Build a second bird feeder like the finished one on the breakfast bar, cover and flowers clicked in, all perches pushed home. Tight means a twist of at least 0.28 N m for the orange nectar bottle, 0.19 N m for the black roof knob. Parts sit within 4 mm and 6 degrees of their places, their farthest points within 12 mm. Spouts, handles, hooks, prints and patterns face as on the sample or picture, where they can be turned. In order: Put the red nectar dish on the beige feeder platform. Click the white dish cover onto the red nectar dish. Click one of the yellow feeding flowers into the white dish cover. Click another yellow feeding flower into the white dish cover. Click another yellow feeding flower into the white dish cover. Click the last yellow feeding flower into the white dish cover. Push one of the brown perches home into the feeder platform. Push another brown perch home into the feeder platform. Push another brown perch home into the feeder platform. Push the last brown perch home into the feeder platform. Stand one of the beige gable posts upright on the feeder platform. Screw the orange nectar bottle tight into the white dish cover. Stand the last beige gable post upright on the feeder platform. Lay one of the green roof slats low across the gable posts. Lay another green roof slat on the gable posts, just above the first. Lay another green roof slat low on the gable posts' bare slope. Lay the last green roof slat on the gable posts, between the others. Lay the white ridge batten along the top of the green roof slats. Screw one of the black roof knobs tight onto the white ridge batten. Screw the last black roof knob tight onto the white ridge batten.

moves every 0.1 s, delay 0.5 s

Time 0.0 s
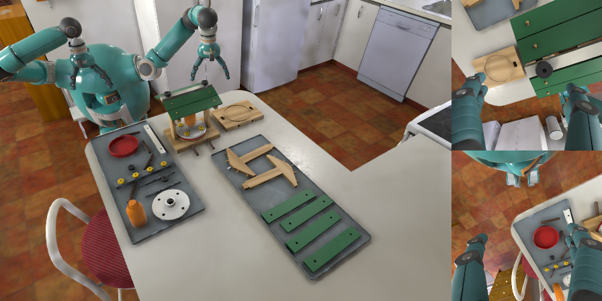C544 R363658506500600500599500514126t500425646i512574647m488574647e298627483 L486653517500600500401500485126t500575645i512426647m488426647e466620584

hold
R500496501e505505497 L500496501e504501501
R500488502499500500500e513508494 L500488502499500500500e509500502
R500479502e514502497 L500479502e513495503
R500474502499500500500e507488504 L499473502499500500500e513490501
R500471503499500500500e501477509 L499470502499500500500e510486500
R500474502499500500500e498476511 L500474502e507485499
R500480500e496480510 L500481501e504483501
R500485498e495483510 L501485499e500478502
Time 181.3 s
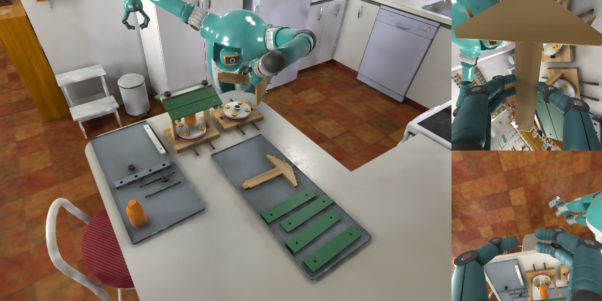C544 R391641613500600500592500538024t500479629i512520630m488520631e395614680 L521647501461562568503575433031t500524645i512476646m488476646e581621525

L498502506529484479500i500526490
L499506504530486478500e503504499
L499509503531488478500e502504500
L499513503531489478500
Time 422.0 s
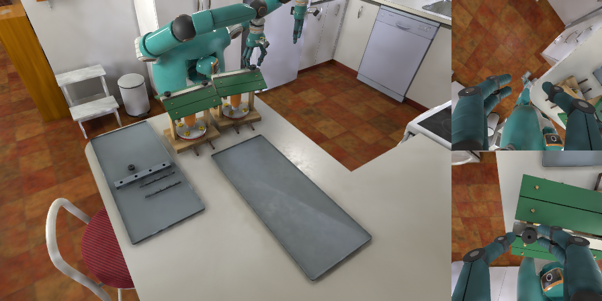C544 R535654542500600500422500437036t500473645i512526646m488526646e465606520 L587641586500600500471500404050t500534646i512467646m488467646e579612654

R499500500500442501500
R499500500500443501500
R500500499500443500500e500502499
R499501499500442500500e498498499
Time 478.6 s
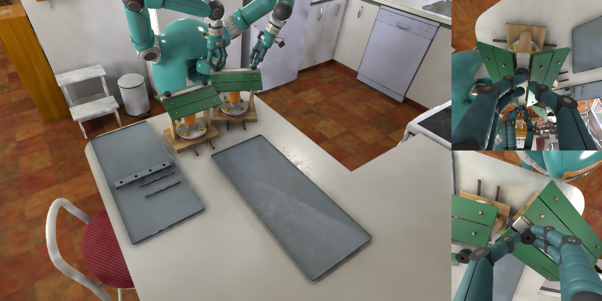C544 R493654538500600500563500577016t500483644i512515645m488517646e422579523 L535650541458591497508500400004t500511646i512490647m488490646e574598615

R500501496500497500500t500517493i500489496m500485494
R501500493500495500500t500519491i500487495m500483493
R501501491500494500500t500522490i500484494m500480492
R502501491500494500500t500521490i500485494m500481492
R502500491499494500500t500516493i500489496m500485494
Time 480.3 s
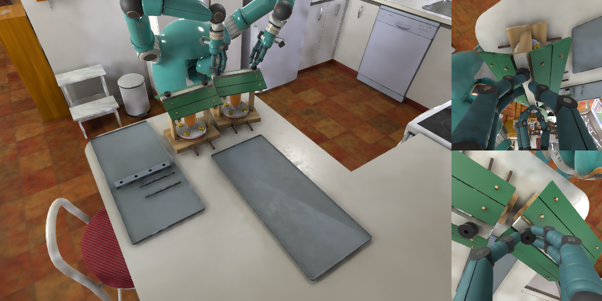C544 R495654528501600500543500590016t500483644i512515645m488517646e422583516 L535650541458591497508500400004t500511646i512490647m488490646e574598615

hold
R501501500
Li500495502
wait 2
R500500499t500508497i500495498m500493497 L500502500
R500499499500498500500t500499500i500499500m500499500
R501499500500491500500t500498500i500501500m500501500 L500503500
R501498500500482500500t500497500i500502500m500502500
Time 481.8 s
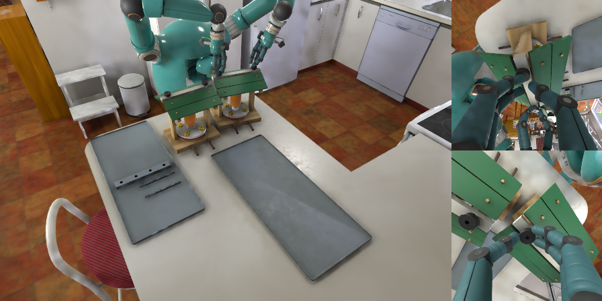C544 R495654527501600500528500596021t500480645i512516645m488519646e423585514 L535650541458591497508500400004t500511646i512490647m488490646e574598615

R502500501500444500500m500501500
R501500501500445500500t500499500
R500501501500444501500 Li500496502
R500500501500444501500
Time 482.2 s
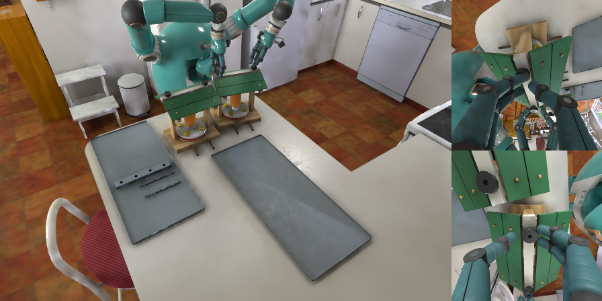C544 R496653527500600500455500589034t500474645i512525646m488525646e424591509 L535650541458591497508500400004t500511646i512490646m488490646e574598615

R501500501500444500500e506513492
R500500501500445500500 Li500496502
R500500501500445500500
R500501501500444500500e506514493
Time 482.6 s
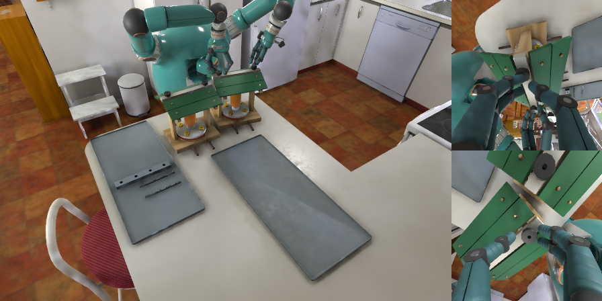C544 R496653528501600500404501528036t500473646i512526646m488526646e425597504 L535650541458591497508500400004t500511646i512489647m488490646e574598615

R500501501500444500500 L500502500
R499500501500445500500
R499501500500445501500e505513494 L500503500
R499500500500444501500 Li500497502
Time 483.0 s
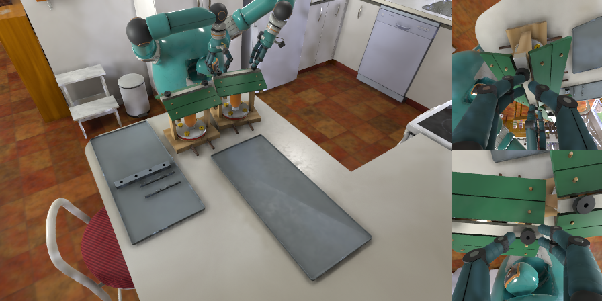C544 R496653528500600500414500449036t500473646i512526646m488526646e427603500 L535650541458591497508500400004t500511646i512490646m488490646e574598615

R500500500500444500500
R500500499500445500500e501506497
R499500499499445500500e500502499 L501503500
R499500499499444500500e498497501
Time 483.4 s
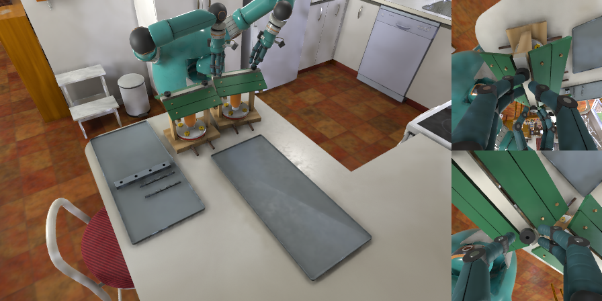C544 R496653528501600500479500402036t500473646i512526646m488526646e430609496 L535650541458591497508500400004t500511646i512489647m488490646e574597615

R500500499500445501500
R500500499500446501500e503508497
R501501498500451500500
R501501499500458500500
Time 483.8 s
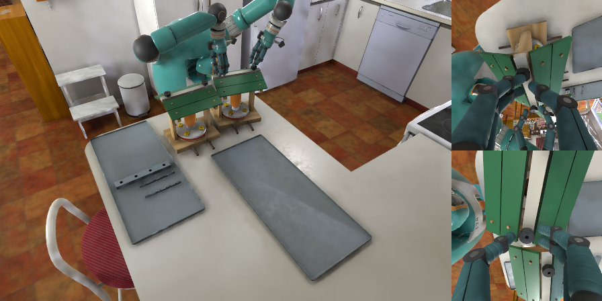C544 R495654528500600500557500418036t500473646i512526646m488526646e432614494 L535650540458591497508500400004t500511646i512490647m488490646e574598615

R500501499500470500500
R500502499500481500500 Li500496501
R500501500500491500500 L500502500
hold
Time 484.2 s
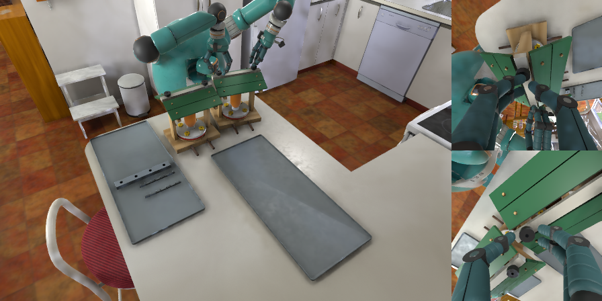C544 R495653528500600500599500485036t500473646i512526646m488526646e432616494 L535650541458591497508500400004t500511646i512490647m488490646e574598615

L500503500
hold
Rt500504500i500496500m500497500
R500501501t500512500i500488500m500489500
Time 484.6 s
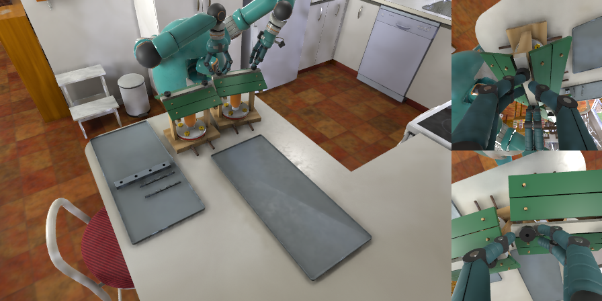C544 R495654528501600500595499532036t500473646i512526646m488526646e434620492 L535650541458591497508500400004t500511646i512490647m488490646e574598615

R499501501t500512500
R499501501t500501500i500499500m500499500
Rt500508497i500495498m500495499
Rt500518491i500487494m500488495
Rt500527486i500479491m500480492 Li500496502
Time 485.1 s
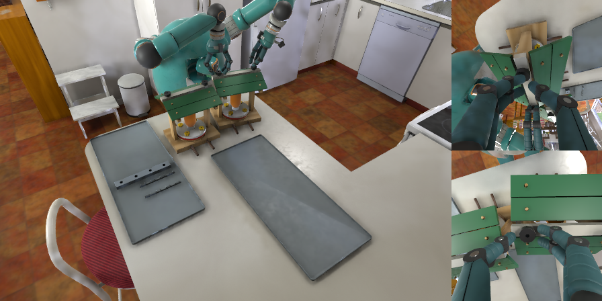C544 R495654528501600500594499534033t500474646i512524646m488525646e434620492 L535650541458591497508500400004t500511646i512490646m488490646e574598615

Rt500524488
Ri500480492m500481492
R500500500500501501500t500520491i500482494m500484494
R500501500500511501500t500516493i500486495m500487495
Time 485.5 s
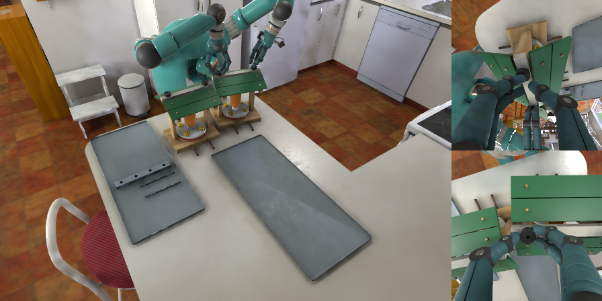C544 R494654528501600500594499534019t500482645i512518646m488518646e434620492 L535650541458591497508500400004t500511646i512490646m488490646e574598615

R500502500500522500500 Li500497502
R500503500500533500500
R500503501500541500500t500517492i500485494m500486495
R500503500500545500500t500520491i500483494m500484494 L501503500
R500502500500546500500t500523489i500481493m500482493
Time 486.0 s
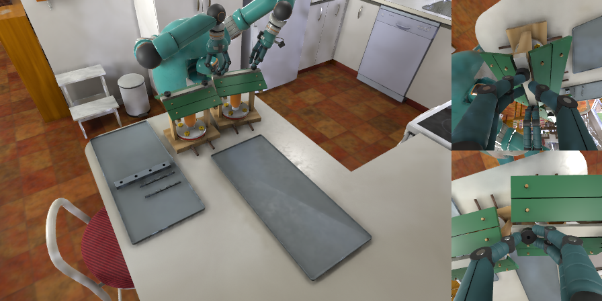C544 R494654528500600500594500533015t500484644i512516646m488517645e434620492 L535650540458591497508500400004t500511646i512490646m488490646e574598615

R501502500500545500500t500524488i500481492
R501503500500545500500
R501503500500546500500
R501503500501546500500
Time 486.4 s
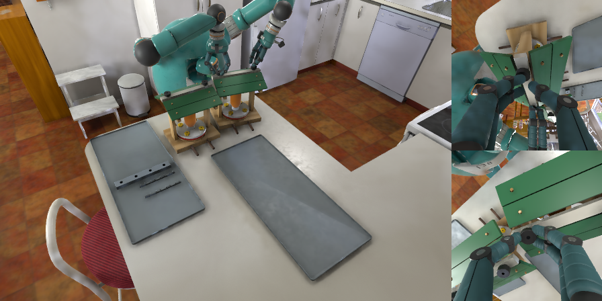C544 R494655528500600500599500489016t500484644i512516646m488517645e432617493 L535650541458591497508500400004t500511646i512490646m488490646e574598615

R501502500501545500500 L501502500i500496503
R501502500500545500500
R501503500500545500500
R501503500500546500500 L500503500i500495502
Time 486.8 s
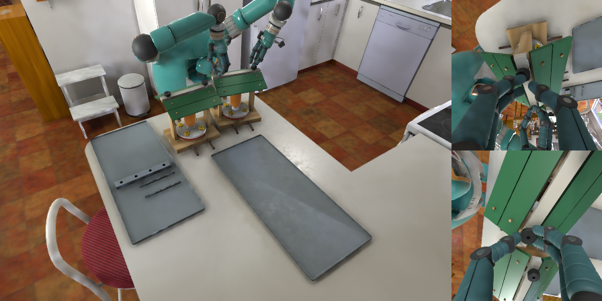C544 R495655529501600499571499430015t500484644i512516646m488516645e431613495 L535650541458591497508500400004t500511646i512490646m488490646e574598615

R501502499500546500500
R501502499500546500500
R501503499500545499500 Li500495501
R501503499501545499500
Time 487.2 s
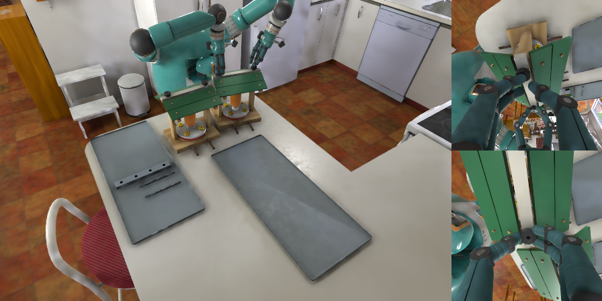C544 R495655529500600500513500401015t500484644i512516646m488516645e429609496 L535650541458591497508500400004t500511646i512490647m488490646e574598615

R501502499501545500500
R501502499500546500500
R501503499500545500500
R501503498500545500500
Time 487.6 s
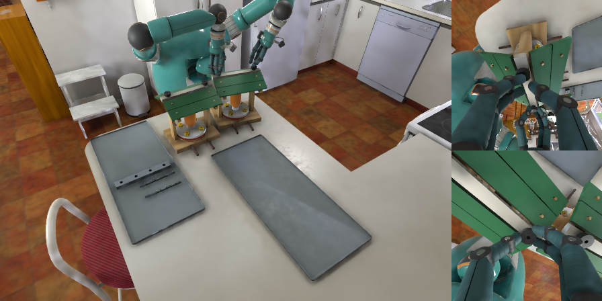C544 R495655529500600499448499415015t500484644i512516646m488516645e428605498 L535650541458591497508500400004t500511646i512490647m488490646e574598615

R501502498500545500500
R500502499500546499500
R500503498500546499500 L501503500
R500503498500545500500
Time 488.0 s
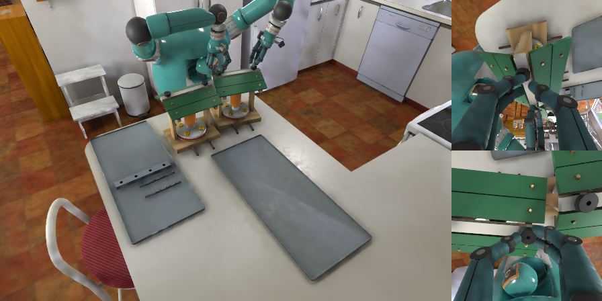C544 R495655529500600500406500465015t500484644i512516646m488516645e427601501 L535650541458591497508500400004t500511646i512490646m488490646e574598615

R500502498500546500500
R500502499500546499500
R500503499500545499500t500523489i500481492m500481492
R500503498500545500500
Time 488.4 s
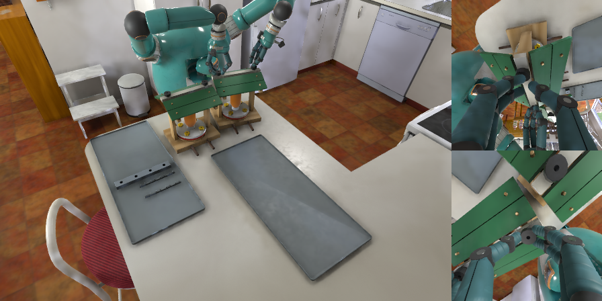C544 R496655528500600499405500530015t500484644i512516646m488516645e425597504 L535650541458591497508500400004t500511646i512490646m488490646e574598615

R499502499500545500500
R499502499500546500500
R499503499500546500500 Li500495503
R500503499500545500500
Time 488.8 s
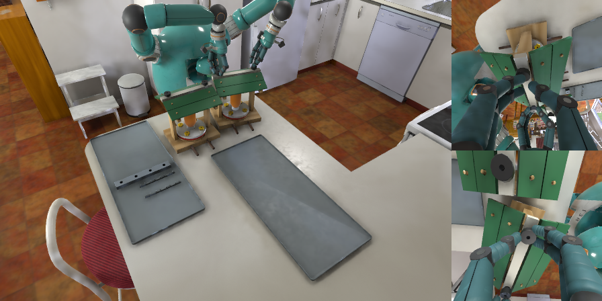C544 R495655528500600500444500583015t500484644i512516646m488516645e424593507 L535650541458591497508500400004t500511646i512490646m488490646e574598615

R499503499500545500500
R499503499499543500500
R499502499499535500500
R500502499500525500500
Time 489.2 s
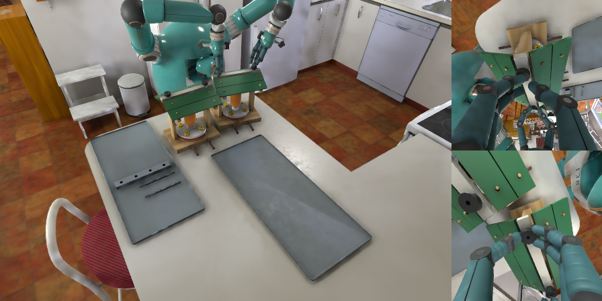C544 R495655528500600500507500600015t500484644i512516645m488516645e423588511 L535650541458591497508500400004t500511646i512490646m488490646e574598615

hold
hold
hold
R500501499t500513494i500489496m500489496
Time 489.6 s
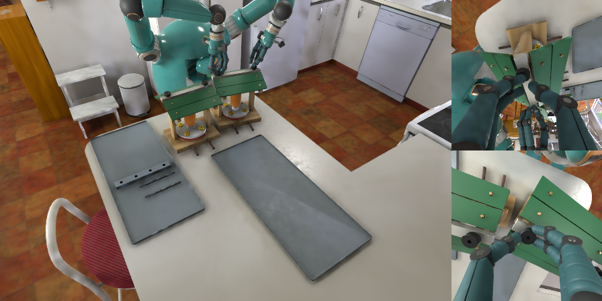C544 R495655528501600500566500575015t500484644i512516645m488516645e422584516 L535650541458591497508500400004t500511646i512490647m488490646e574598615

R500500499t500501500i500499500m500499500 L501502500i500495502
R500499500500492501500t500499500i500501500m500501500
R501498500500481501500t500498500i500502500m500502500 L500503500
R501498499500464500500t500497500i500503500m500503500
R501499499500450500500t500493500i500506500m500506500e501511487
R501500500500442500500t500492500i500507500m500508500
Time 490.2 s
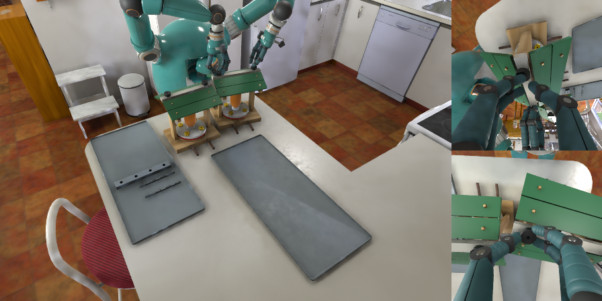C544 R495655528501600500581499559015t500484644i512516646m488516645e422582517 L535650541458591497508500400004t500511646i512490647m488490646e574598615

R502500501500440500500i500505500 L501503500
R502501500500441500500m500503500
R502500500500441500500t500499501m500501501 Li500495501
R501500500500441501500e504513489
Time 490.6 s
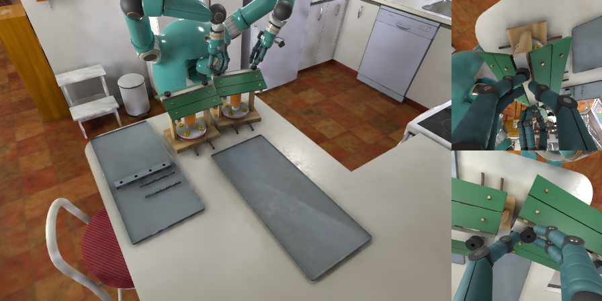C544 R495654528500600500561500579022t500481645i512520646m488519646e422584515 L535650541458591497508500400004t500511646i512490647m488490646e574598615

R501501501500441501500
R501501502500441500500 Li500496502
R501500501500441500500
R500500501500441500500e505514491
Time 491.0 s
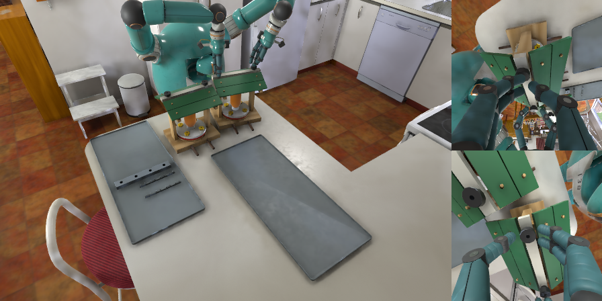C544 R495654528501600500479500598036t500473645i512526646m488526646e423591508 L535650541458591497508500400004t500511646i512490647m488490646e574597615

R501500501500441500500
R500500501500440500500
R500501501500440501500 L500504500i500497502
R500501501500441501500e505513493
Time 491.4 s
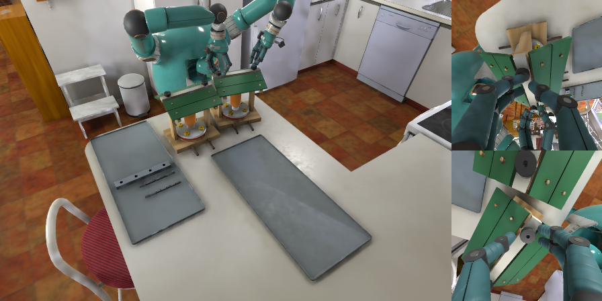C544 R496654528500600500412501547036t500473646i512526646m488526647e425597503 L535650541458591497508500400004t500511646i512489646m488490646e574598615

R500501501500441500500
R499500500500441500500 L501503500
R499500500500441500500
R500500500500441500500e507514495
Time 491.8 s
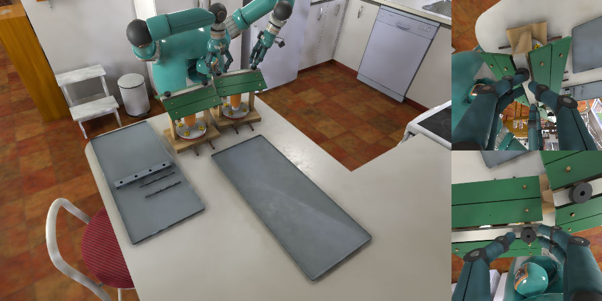C544 R495654529501600500408501462036t500473646i512526646m488526647e428604499 L535650541458591497508500400004t500511646i512489647m488490646e574597615

R500500500499442500500
R499501499499449500500e501503499
R499502499500457501500e499499500 L500502500
R500501500500469501500e498495502
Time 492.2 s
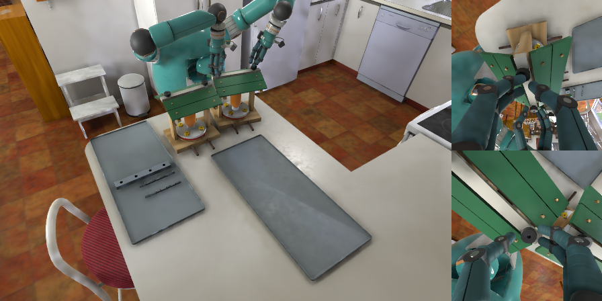C544 R495654529501600500470500405036t500473646i512526646m488526647e430611496 L535650541458591497508500400004t500511646i512490647m488490646e574598615

R500501500500481500500e497494502
R500500500500492500500 L501503501
Li500497501
R500500499500500500500
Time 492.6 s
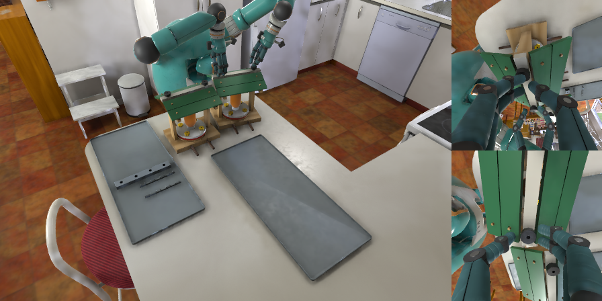C544 R495654529501600499549499413036t500473646i512526646m488526647e432615494 L535650540458591497508500400004t500511646i512490647m488490646e574598615

hold
Rt500505500i500497501m500495500
Rt500512500i500489501m500488500
R500500499i500488500m500488500
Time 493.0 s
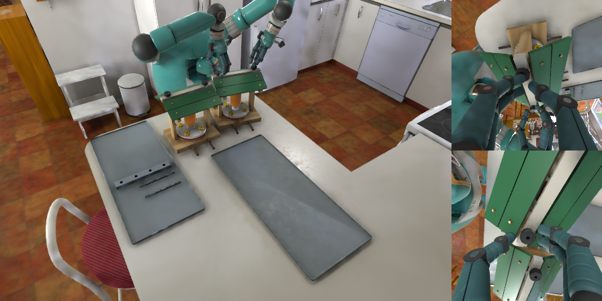C544 R495654529500600500574499433036t500473646i512526646m488526647e431614494 L535650541458591497508500400004t500511646i512490647m488490646e574598615

Rt500505499i500496499m500496499
Rt500511495i500492496m500491496
Rt500519490i500487494m500485493
Rt500522489i500484494m500483493
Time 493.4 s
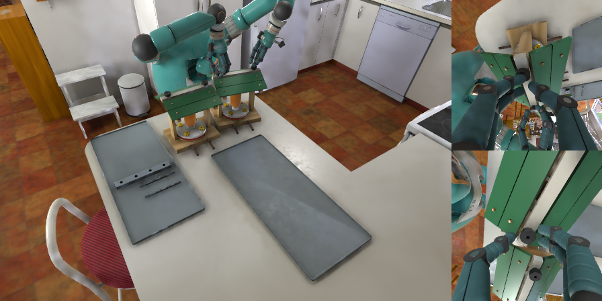C544 R495654529501600500574499433035t500474646i512525646m488526647e431614494 L535650541458591497508500400004t500511646i512490647m488490646e574598615

Rt500522489i500484494m500482493
Rt500522489i500483493m500481492
Rt500523489
Ri500482493m500481492
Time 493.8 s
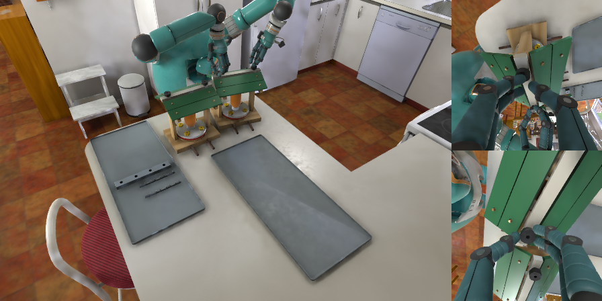C544 R494654528500600500574499433019t500482646i512518646m488518647e431614494 L535650541458591497508500400004t500511646i512490647m488490646e574598615

Rt500523488m500480492
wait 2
R500500500500506500500
R501501500500516500500
R501502500500528500500 Li500496502
R501502501501538500500
R501503501501543500500
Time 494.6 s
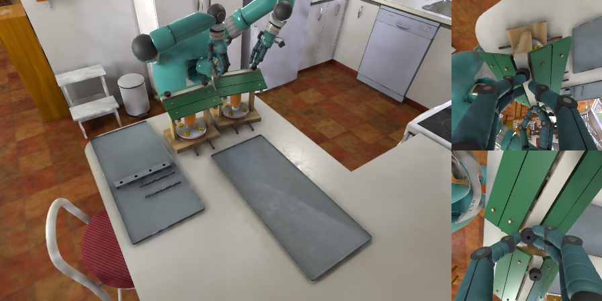C544 R494654528501600500574499433015t500484644i512516646m488517646e431614494 L535650541458591497508500400004t500511646i512490647m488490646e574598615

R501503500500544500500
R501503500500545500500
R501503500500545500500
R501503500501545500500 Li500495502
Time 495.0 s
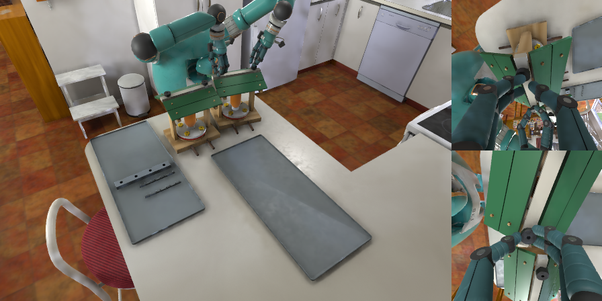C544 R495655528501600499557499418015t500484644i512516646m488517646e430612495 L535650541458591497508500400004t500511646i512490647m488490646e574598615

R501503499501545500500
R501503499500545500500
R501503500500545500500
R501502500500545500500
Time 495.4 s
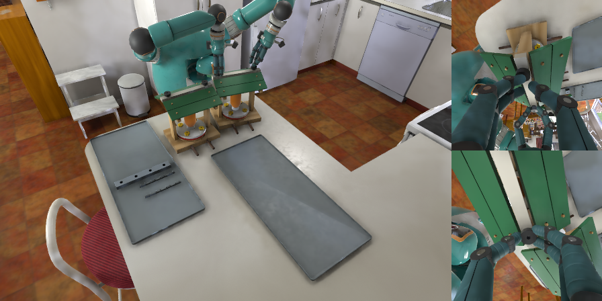C544 R495655529501600499496499400015t500484644i512516646m488517646e429608497 L535650541458591497508500400004t500511646i512490647m488490646e574598615

R501503499501544500500
R501503499501538500500
R500502500500529500500
R500502500500516500500
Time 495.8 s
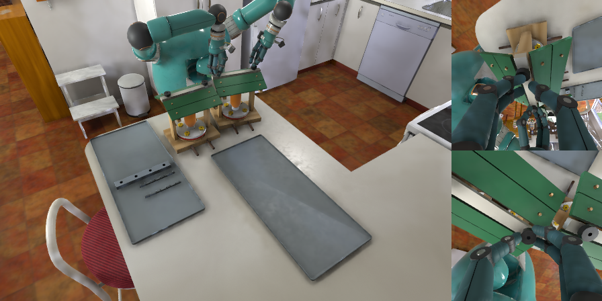C544 R495655529500600499436500423015t500484644i512516646m488517646e428604499 L535650541458591497508500400004t500511646i512490647m488490646e574598615

hold
R501502500500501500500
hold
hold
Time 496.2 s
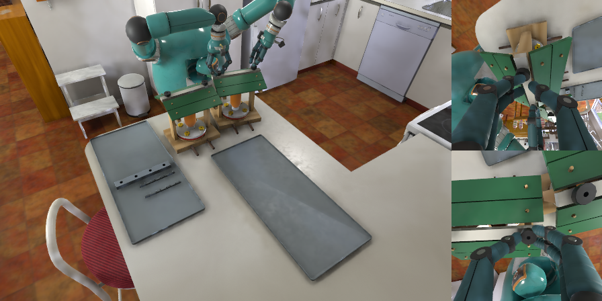C544 R496655529500600500403500476015t500484644i512516646m488517646e427601501 L535650541458591497508500400004t500511646i512490647m488490646e574598615

R500503500500501499500
R500503500500510499500
R501504499500520500500
R501504499501522500500
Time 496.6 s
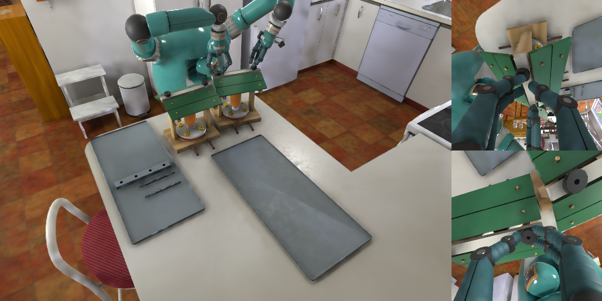C544 R496655529500600500400500490015t500484644i512516646m488517646e427600502 L535650541458591497508500400004t500511646i512490647m488490646e574598615

R500505500501519500500
R500505499500518500500
R501505499500518500500
R501505500500518500500
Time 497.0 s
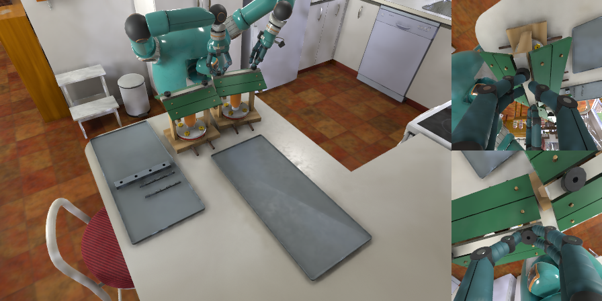C544 R496655529501600499400501497015t500484644i512516646m488517646e426599502 L535650541458591497508500400004t500511646i512490647m488490646e574598615

R500504500500518500500
R500505500500517500500
R500505499500517500500
R500505499500518500500
